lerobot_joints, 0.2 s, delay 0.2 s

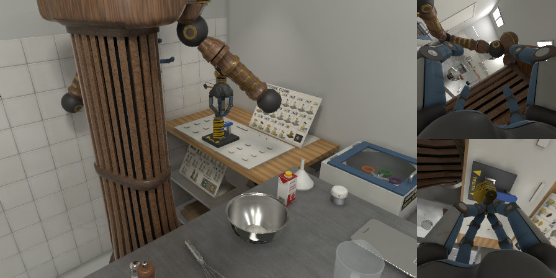R joints 65 48 -106 131 48 -106 115, 451 -165 1049, 0 0 -100, 65 -76 0, 14, tips 0 -17 179, 15 1 178, 0 16 179, -16 -3 178. L joints -48 -36 51 141 136 -82 130, 258 93 1385, -25 -92 30, 38 19 90, 138, tips 0 79 179, 78 0 179, 0 -79 179, -78 0 179. Torso joints 572. Base. Camera -1031 -998 1714, 76 48 -44, 52 -85 -2
{"right_j1.pos": 65.2, "right_j2.pos": 48.2, "right_j3.pos": -105.8, "right_j4.pos": 130.7, "right_j5.pos": 48.4, "right_j6.pos": -106.4, "right_j7.pos": 115.2, "right_grip.pos": 7, "right_thumb_x.pos": 0.0, "right_thumb_y.pos": -17.2, "right_thumb_z.pos": 179.5, "right_index_x.pos": 15.4, "right_index_y.pos": 1.1, "right_index_z.pos": 178.3, "right_middle_x.pos": -0.3, "right_middle_y.pos": 16.0, "right_middle_z.pos": 178.7, "right_ring_x.pos": -16.0, "right_ring_y.pos": -3.1, "right_ring_z.pos": 178.2, "left_j1.pos": -48.4, "left_j2.pos": -36.3, "left_j3.pos": 50.7, "left_j4.pos": 140.9, "left_j5.pos": 135.7, "left_j6.pos": -82.2, "left_j7.pos": 130.1, "left_grip.pos": 71, "left_thumb_x.pos": 0.0, "left_thumb_y.pos": 78.9, "left_thumb_z.pos": 179.0, "left_index_x.pos": 78.2, "left_index_y.pos": 0.0, "left_index_z.pos": 178.7, "left_middle_x.pos": 0.0, "left_middle_y.pos": -78.6, "left_middle_z.pos": 178.9, "left_ring_x.pos": -78.2, "left_ring_y.pos": 0.0, "left_ring_z.pos": 178.7, "t1.pos": 571.9, "forward.pos": 0.0, "left.pos": 0.0, "turn_left.pos": 0.0}

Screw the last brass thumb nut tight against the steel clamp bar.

{"right_j1.pos": 65.2, "right_j2.pos": 48.1, "right_j3.pos": -105.9, "right_j4.pos": 130.7, "right_j5.pos": 48.4, "right_j6.pos": -106.3, "right_j7.pos": 115.2, "right_grip.pos": 16, "right_thumb_x.pos": 0.0, "right_thumb_y.pos": -25.4, "right_thumb_z.pos": 179.2, "right_index_x.pos": 25.4, "right_index_y.pos": 0.1, "right_index_z.pos": 178.3, "right_middle_x.pos": 0.4, "right_middle_y.pos": 26.2, "right_middle_z.pos": 178.4, "right_ring_x.pos": -25.0, "right_ring_y.pos": -0.1, "right_ring_z.pos": 178.2, "left_j1.pos": -48.4, "left_j2.pos": -36.3, "left_j3.pos": 50.6, "left_j4.pos": 140.9, "left_j5.pos": 135.6, "left_j6.pos": -82.2, "left_j7.pos": 130.1, "left_grip.pos": 71, "left_thumb_x.pos": 0.0, "left_thumb_y.pos": 78.6, "left_thumb_z.pos": 179.0, "left_index_x.pos": 78.6, "left_index_y.pos": 0.0, "left_index_z.pos": 178.7, "left_middle_x.pos": 0.0, "left_middle_y.pos": -78.5, "left_middle_z.pos": 178.7, "left_ring_x.pos": -78.6, "left_ring_y.pos": 0.0, "left_ring_z.pos": 178.7, "t1.pos": 571.8, "forward.pos": -0.1, "left.pos": -0.1, "turn_left.pos": 0.0}
